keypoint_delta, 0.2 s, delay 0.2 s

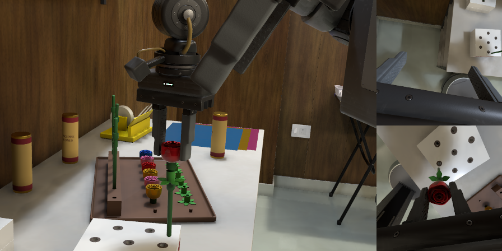R -12 219 727, 0 100 0, -89 0 45, 35. L 34 42 385, -48 87 13, 27 0 96, 110. Base. Camera 451, 1 24 97, 100 -6 0

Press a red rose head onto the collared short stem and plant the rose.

R493504493491500504509500496 B500500500
